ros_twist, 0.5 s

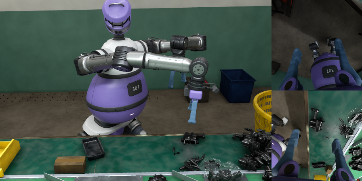R 649 -147 887, -6 -4 -100, 57 -82 0, 100. L 444 28 923, 0 0 -100, 0 -100 0, 100. Camera 1154 -986 1405, -65 65 -39, 71 70 -2

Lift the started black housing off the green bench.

right_twist: {linear: {x: 0.000, y: 0.000, z: -0.074}, angular: {x: 0.00, y: 0.00, z: 0.00}}
right_gripper: {position: 0.100}
left_twist: {linear: {x: 0.000, y: 0.000, z: -0.074}, angular: {x: 0.00, y: 0.00, z: 0.00}}
left_gripper: {position: 0.100}
